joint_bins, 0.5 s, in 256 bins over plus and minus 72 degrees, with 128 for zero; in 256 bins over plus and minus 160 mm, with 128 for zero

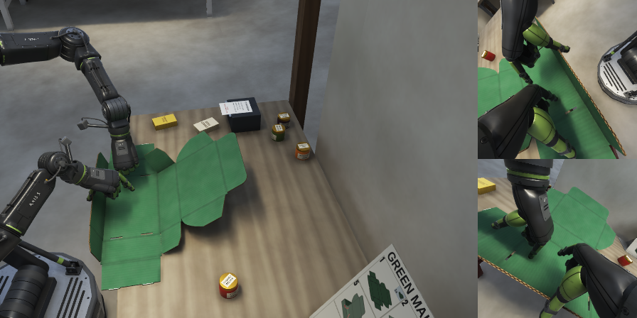R joints 32 14 -62 106 8 -77 56, 429 54 53, 2 16 -99, 97 25 6, 79, tips 12 -21 119, 21 106 124, 5 40 64, -9 37 59, -21 38 54. L joints 73 45 -99 97 81 -53 -22, 434 173 33, -7 31 -95, -25 92 32, 69, tips 15 16 122, 17 -95 127, 6 -40 64, -9 -38 58, -21 -37 55. Torso joints 447. Base. Camera 824 -827 989, -1 75 -67, 100 2 1

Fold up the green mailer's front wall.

136 120 135 109 152 116 120 170 128 128 128 128 128 128 128 128 128 128 128 128 128 128 128 128 128 128 128 128 128 128 184 128 128 128 128 128 128 128 128 128 128 128 128 128 128 128 128 128 128 128
